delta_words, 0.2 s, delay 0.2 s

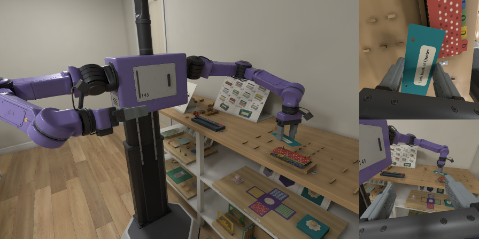R -144 178 558, 72 7 69, 68 -23 -69, 94. L 478 427 842, 0 100 0, -98 0 -21, 55. Base. Camera 505, -2 35 94, 100 5 0

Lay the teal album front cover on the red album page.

R right 0 L left 23 down 3 near 80 ccw 18 close 10 B500500500
